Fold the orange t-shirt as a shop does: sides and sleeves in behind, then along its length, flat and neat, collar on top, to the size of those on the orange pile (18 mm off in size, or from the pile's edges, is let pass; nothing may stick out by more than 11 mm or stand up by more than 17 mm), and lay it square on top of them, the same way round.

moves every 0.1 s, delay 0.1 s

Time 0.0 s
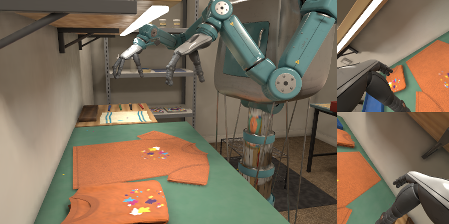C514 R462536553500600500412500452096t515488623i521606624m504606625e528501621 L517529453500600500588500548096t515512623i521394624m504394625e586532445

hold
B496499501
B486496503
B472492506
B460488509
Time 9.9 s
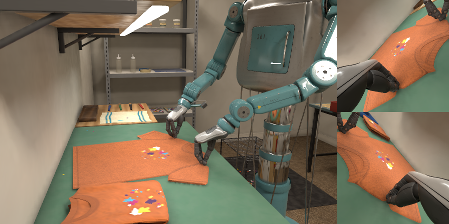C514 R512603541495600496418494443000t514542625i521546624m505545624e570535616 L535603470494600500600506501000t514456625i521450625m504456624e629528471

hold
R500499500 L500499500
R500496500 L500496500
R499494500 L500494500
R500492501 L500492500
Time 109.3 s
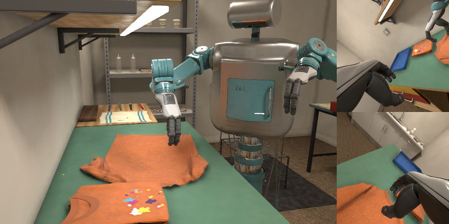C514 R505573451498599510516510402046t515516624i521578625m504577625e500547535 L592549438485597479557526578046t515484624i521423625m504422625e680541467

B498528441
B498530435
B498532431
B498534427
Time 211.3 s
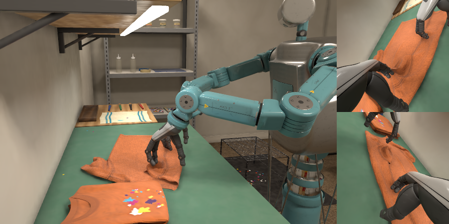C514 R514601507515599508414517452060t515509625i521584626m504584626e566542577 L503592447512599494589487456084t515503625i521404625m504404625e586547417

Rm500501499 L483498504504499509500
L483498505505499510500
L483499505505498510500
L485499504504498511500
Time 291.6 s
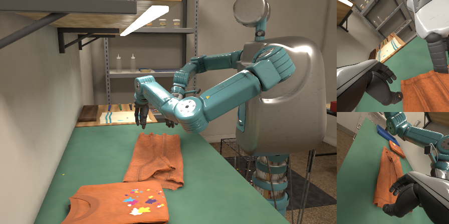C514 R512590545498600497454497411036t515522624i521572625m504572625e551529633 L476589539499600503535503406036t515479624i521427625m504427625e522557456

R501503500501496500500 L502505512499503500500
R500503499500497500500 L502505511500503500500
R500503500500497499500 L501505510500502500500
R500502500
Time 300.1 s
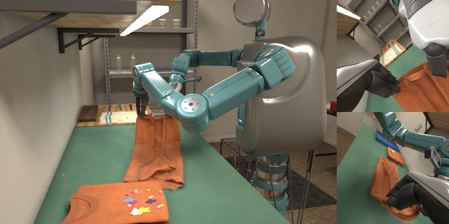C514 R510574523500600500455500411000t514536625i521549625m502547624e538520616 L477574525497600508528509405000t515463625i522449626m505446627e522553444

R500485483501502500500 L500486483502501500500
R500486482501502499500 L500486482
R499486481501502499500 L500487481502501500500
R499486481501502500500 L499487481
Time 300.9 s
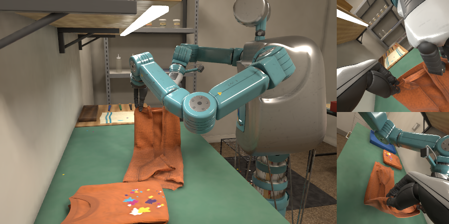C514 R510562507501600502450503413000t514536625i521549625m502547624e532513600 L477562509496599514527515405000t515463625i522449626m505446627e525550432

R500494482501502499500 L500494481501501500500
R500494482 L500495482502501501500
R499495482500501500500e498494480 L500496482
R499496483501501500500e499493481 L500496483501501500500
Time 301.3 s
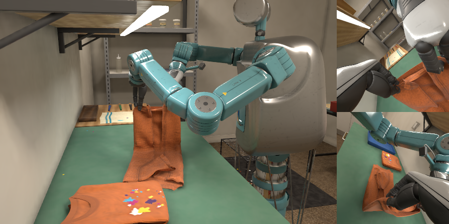C514 R510560499502600503448504415000t514536625i521549625m502547624e530511592 L477560502496599516525517405000t515463625i522449626m505446627e528549427

R500496484501502500500 L500496483501501500500
R500496484 L499496484
R500497485500501500500 L500497485501501500500
R500498486 L500498486501501500500
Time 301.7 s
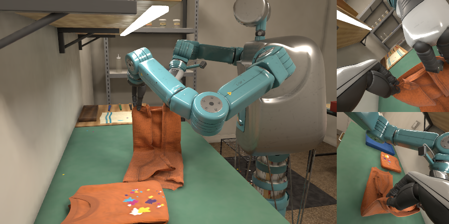C514 R509558492503600505446505416000t514536625i521549625m502547624e530509584 L476558494495598518524518405000t515463625i522449626m505446627e530548423

R500498486501501500500 L500498486
R500498487 L500499488501500500500
R500499489500501499500 L500499488
R500500490500501499500 L500499490501501501500
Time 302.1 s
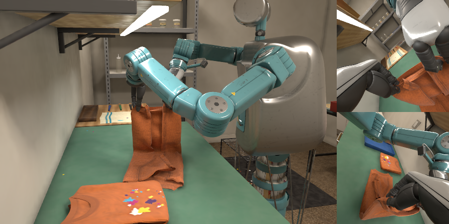C514 R509557486503600506446506416000t514536625i521549625m502547624e530508577 L476558489496598519523520405000t515463625i522449626m505446627e532547419

R500500492 L500500492
R500500495 L500500495
L499500498
R500500500
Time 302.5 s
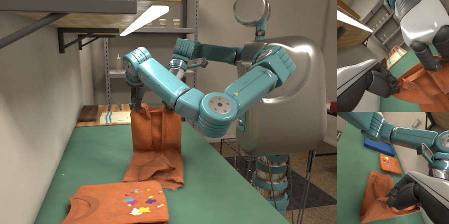C514 R509557484504600506445507417000t514536625i521549625m502547624e530509574 L476557486495598520522521405000t515463625i522449626m505446627e534547417

hold
hold
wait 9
R499500501 B499501499
L500500501 B499502499
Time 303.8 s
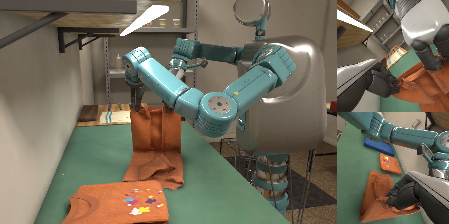C514 R509557484504600506445507417000t514536625i521549625m502547624e530509574 L476557486495598520522521405000t515463625i522449626m505446627e533547418

R500500501 L500500501 B499502499
R499500502 L499500502 B499503499
R499500503 L499500502500499500500 B498504498
R499500502 L499500502 B498504497
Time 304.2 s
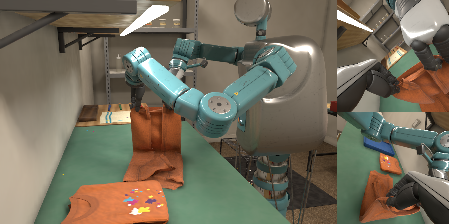C514 R509557484504600506445507417000t514536625i521549625m502547624e531509574 L476557486495598520522520405000t515463625i522449626m505446627e533547417

R499500502500499500500 L499500502 B497504497
R498500504 L498500503 B497505497
R499500504 L498500503501499500500 B497506497
R499500503500499500500 L498500503 B497507497
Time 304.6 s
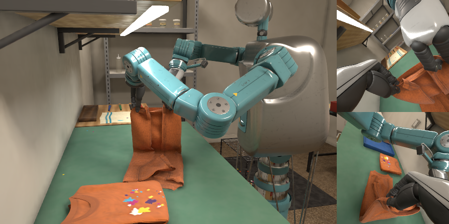C514 R509557484504600505445507417000t514536625i521549625m502547624e532509573 L476557486495598520522520405000t515463625i522449626m505446627e533547416

R498500504 L498500503500499500500 B496507496
R498500505500499500500 L498500504 B496507496
R498500506 L499499504500499500500 B496508496
R498500505500499500500 L498500504 B496509495
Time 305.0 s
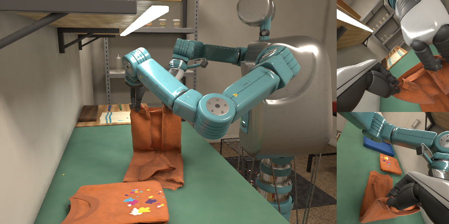C514 R509557484504600505445507417000t514536625i521549625m502547624e534509573 L476557486495598520522521405000t515463625i522449626m505446627e532548415

R498500505 L497500504500499500500 B495509495
R498500506500499500500 L497500505500499500500 B495509495
R497500507 L498499505500498500500 B494510494
R497500506501498500500 L497500505 B494510494
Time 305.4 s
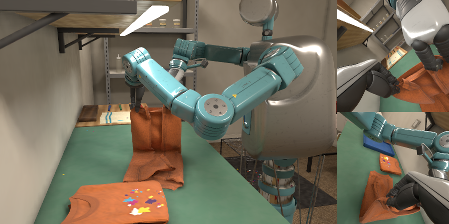C514 R509557483504600505445507417000t514536625i521549625m502547624e536510572 L476557486495598520522521405000t515463625i522449626m505446627e531548414

R497500506 L497500505500499500500 B494511494
R497500507500499500500e500498505 L497500506500499500500 B494511494
R497500508500499500500e501497508 L497500505500498500500 B494512493
R497499508500498500500 L497500505 B494512493
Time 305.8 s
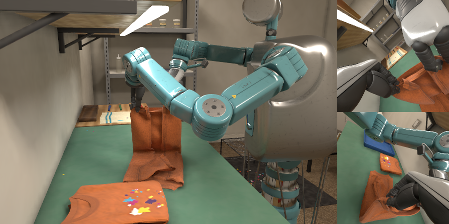C514 R509557483504600506445507417000t514536625i521549625m502547624e539510571 L476557485495598520523521405000t515463625i522449626m505446627e530548412

R497500507 L496500506500499501500 B494513493
R496501508500499500500 L496500507500498500500 B493513493
R496500509500499500500 L496500507 B493513493
R497499508500498500500 L497500506500498500500 B493513493
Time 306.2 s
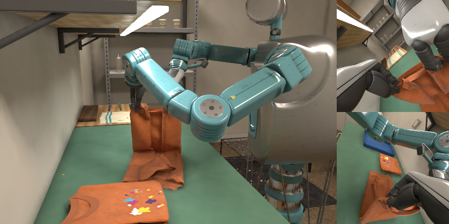C514 R509557483504600506445507417000t514536625i521549625m502547624e543510570 L476557485495598520523521405000t515463625i522449626m505446627e528548410

R497500508 L497500506 B493514492
R496500509500498500500 L496500507500499500500 B493514492
R496500509 L496500507500498500500 B492514492
R496500509500498500500 L496500507500498501500 B492514492
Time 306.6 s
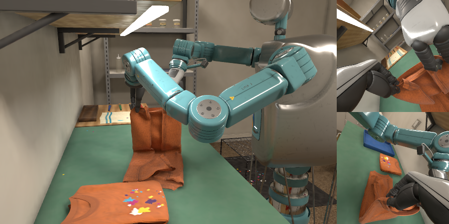C514 R509557483504600506445507417000t514536625i521549625m502547624e546511568 L476557485496598520523520405000t515463625i522449626m505446627e527547408

R496500509 L496499507501498501500 B492515492
R496500509500498499500 L496500507 B492515492
R495500509 L496501507500498500500 B492515491
R496500510500499500500 L496500508 B492515491
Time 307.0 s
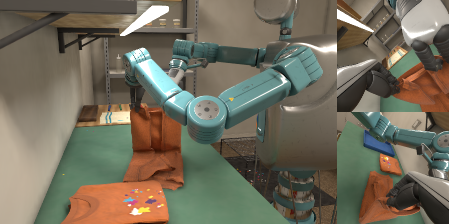C514 R509557482504600506445507417000t514536625i521549625m502547624e551512565 L476557485495598521523521405000t515463625i522449626m505446627e526547406

R496500510500498500500 L496499508500498500500 B492515492
R496500509 L496500507500498500500 B492515492
R495500509500498500500 L496500507500498500500 B492515492
R496500510 L496500508500498500500 B492515491
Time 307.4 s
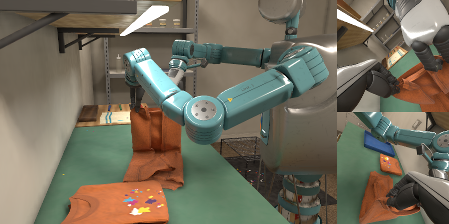C514 R509557482504600506445507417000t514536625i521549625m502547624e555513563 L476557484495598520523521405000t515463625i522449626m505446627e524547404

R496500510500498500500 L495500508500498500500 B492515491
R496500509 L495500507 B492515491
R496500509500498500500 L496500507500498500500 B492515492
R496500509 L496500507 B492515492
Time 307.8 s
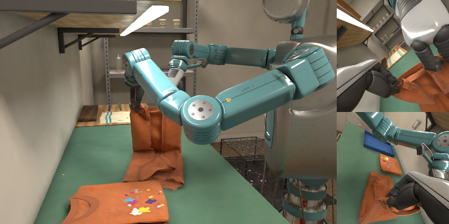C514 R509557482504600506445507417000t514536625i521549625m502547624e560514559 L476557484495598520523521405000t515463625i522449626m505446627e522546402

R496500510501498500500 L496499507500498501500 B492515492
R496500509 L496500507500498501500 B493515492
R496500509500498500500 L496500507500498500500 B493515492
R495500509 L496500507 B492515492
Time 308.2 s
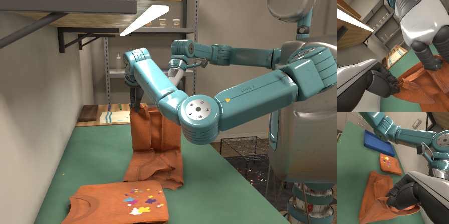C514 R509557482504600506445508417000t514536625i521549625m502547624e564515555 L476557484495598520523521405000t515463625i522449626m505446627e521546400

R496500509500499500500 L496500507500498500500 B492514492
R497499508500498500500 L496500507 B493514492
R496500509 L496500507501498500500 B493514492
R495501509500499500500 L496500507 B493514492
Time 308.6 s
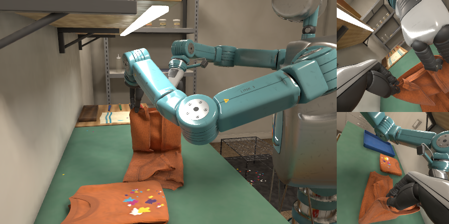C514 R509557482504600506445507417000t514536625i521549625m502547624e568516551 L476557484495598520523520405000t515463625i522449626m505446627e520545399

R497500508500498500500 L497500506500498500500 B493513492
R497499508 L497500506 B493513493
R496500508500499500500e501497502 L497500507500499500500 B493512493
R496500507500499500500 L496500506500498500500 B493512493
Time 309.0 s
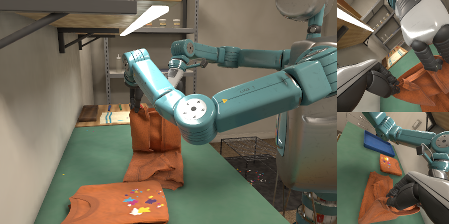C514 R509557482504600506445507417000t514536625i521549625m502547624e571516547 L476558483495598520523521405000t515463625i522449626m505446627e519545397

R497500508500498500500 L496499506 B494512493
R497500508 L497499506500499501500 B494512494
R497500507500499500500 L497501505500499501500 B494511494
R498500506500499500500 L497501505500498500500 B494510494
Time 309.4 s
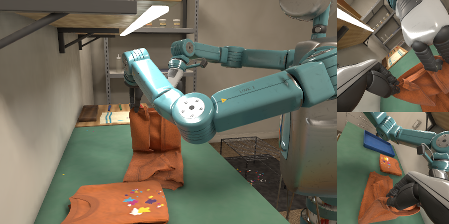C514 R508557481504600506445507417000t514536625i521549625m502547624e574516543 L476557483495598520523521405000t515463625i522449626m505446627e518544397

R498500506 L498499505 B495510494
R497500506500499500500 L498499505 B495510495
R497500506 L497500504500499500500 B495509495
R498500505500499500500 L497500504 B495509495
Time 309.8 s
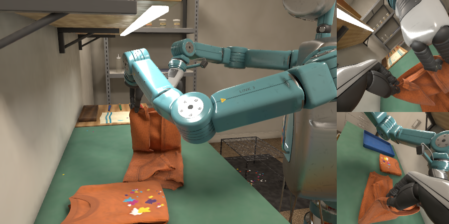C514 R509557481504600506445507417000t514536625i521549625m502547624e576516539 L476557483495598520523521405000t515463625i522449626m505446627e518543396

R498500505500499500500 L498500505500499500500 B496508495
R497500504 L498500504 B496508496
R498500504500499500500 L498500503500499500500 B496507496
R499500504 L498500503 B497506496
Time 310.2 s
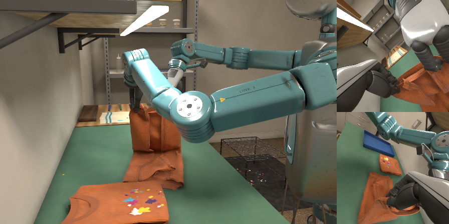C514 R508557481504600505445507417000t514536625i521549625m502547624e578517536 L475557483495598520523520405000t515463625i522449626m505446627e517543395

R499500505500499500500 L499500503 B497506497
R498500504 L498500503500499500500 B497506497
R498500502 L498500501 B497505497
R499500502 L499499502 B498504498
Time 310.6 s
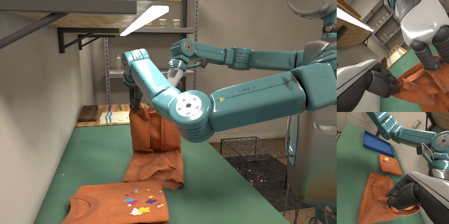C514 R508557481504600505445507417000t514536625i521549625m502547624e579517533 L475558483495598520523520405000t515463625i522449626m505446627e517542394

R499500503 B498503498
R499500503500499500500 L499500502 B499503498
L499500501500499500500 B499503499
R499500501 L499500501
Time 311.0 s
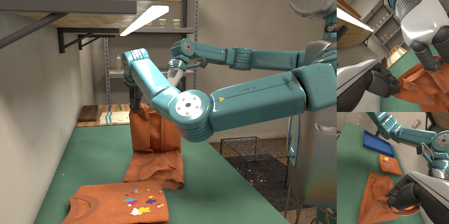C514 R508557481504600505445507417000t514536625i521549625m502547624e580517532 L475557483495598520523520405000t515463625i522449626m505446627e517542394

B499501499
hold
hold
hold
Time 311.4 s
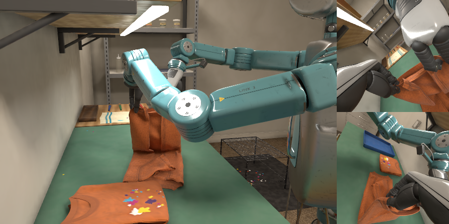C514 R508557481504600505445507416000t514536625i521549625m502547624e580517531 L475557483495598520523520405000t515463625i522449626m505446627e517542394

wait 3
R500500499 L500500499
R500500496 L500500496
R500501492 L500500492
R500501489 L500501489501501500500
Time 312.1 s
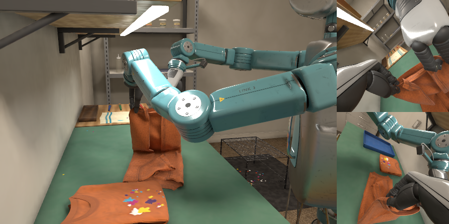C514 R508557480504600505445507416000t514536625i521549625m502547624e580517531 L475557482495598520523520405000t515463625i522449626m505446627e517542393

R500501487 L500502488
R500502486500501500500 L500502487501501500500
R500502486 L500502485
R501503485 L501503484501501500500
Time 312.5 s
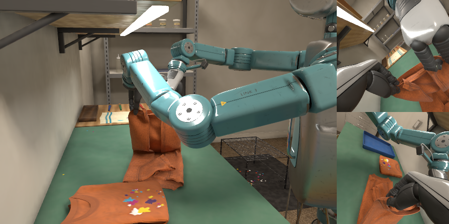C514 R508558475504600506445507417000t514536625i521549625m502547624e579517529 L475558477495598521522522405000t515463625i522449626m505446627e517544389

R501504484 L500504484501501500500
R500505483500501500500 L500504484502501501500
R500505483 L500505484
R500505483 L500505483501501500500
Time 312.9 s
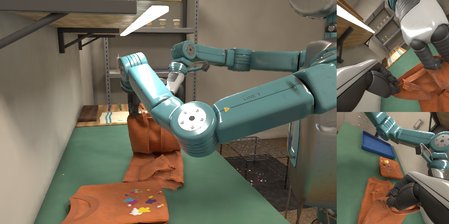C514 R508560468504600506444507417000t514536625i521549625m502547624e577518526 L475559470495597523521524405000t515463625i522449626m505446627e517547382

R500505483 L500506483501502500500
R500506483500501501500 L500507483
R500507483 L500507483502501500500
R501509484500501500500e495499491 L500508483502501500500
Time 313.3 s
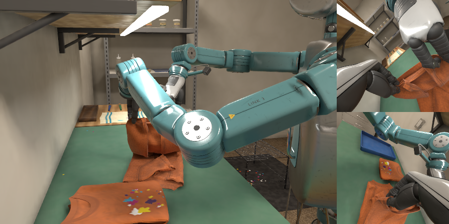C514 R508562461504600506444507418000t514536625i521549625m502547624e575519522 L475562463495597524519525405000t515463625i522449626m505446627e519549375

R500510484 L500510483501501500500
R500511484500501500500 L500512483501501500500
R500513484500502500500 L500513484502501500500
R500514484 L500514484502501500500
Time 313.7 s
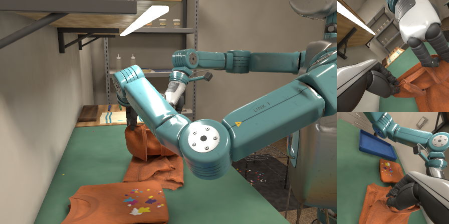C514 R508566454504600506443507418000t514536625i521549625m502547624e573520518 L475566456495596527518527405000t515463625i522449626m505446627e521552368

R500514485 L500515485501501500500
R500514487500501500500 L500515486501501501500
R500514488 L500514488501501501500
R500513489500501500500 L500513489501501500500
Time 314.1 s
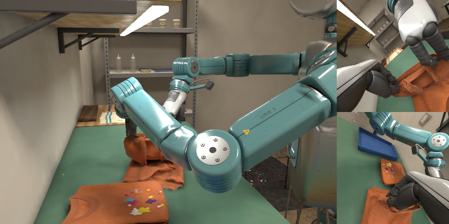C514 R508572448504600506441507419000t514536625i521549625m502547624e571523514 L475572450495595529516530406000t515463625i522449626m505446627e524556362

R500512491 L500512491501501500500
R500512492500501500500 L500512492
R500511492 L500511492501500500500
R500510493500501501500 L500510492501500500500
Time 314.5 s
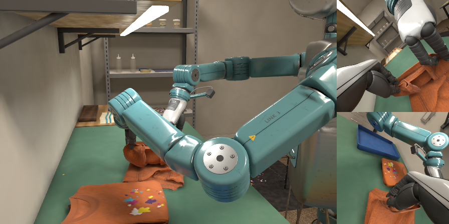C514 R508578443505600506440507420000t514536625i521549625m502547624e571525510 L475578446495595531515531406000t515463625i522449626m505446627e527558359

R500510493 L500510493501501500500
R500510494500501500500 L500510494501501500500
R500509495 L499509495
R500508496500501500500 L500508496501500500500
